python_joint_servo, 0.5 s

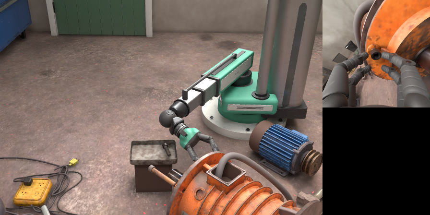R joints -58 104 104 75 -79 44, 237 749 279, -70 66 -26, 64 43 -63, 27, tips 18 -25 146, 18 18 145, -18 20 146, -18 -20 146. Torso joints 13. Camera 349 1907 1184, 6 -86 -51, -100 -6 -1
arm.servo_j([-1.021, 0.104, 0.104, 1.302, -1.370, 0.773])
arm.gripper.move(0.027)
arm.move_thumb(0.018, -0.025, 0.146)
arm.move_index(0.018, 0.018, 0.145)
arm.move_middle(-0.018, 0.020, 0.146)
arm.move_ring(-0.018, -0.020, 0.146)
torso.move(0.013)

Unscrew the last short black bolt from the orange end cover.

arm.servo_j([-1.020, 0.102, 0.102, 1.359, -1.377, 1.596])
arm.gripper.move(0.035)
arm.move_thumb(0.018, -0.022, 0.146)
arm.move_index(0.018, 0.030, 0.147)
arm.move_middle(-0.018, 0.022, 0.146)
arm.move_ring(-0.018, -0.022, 0.147)
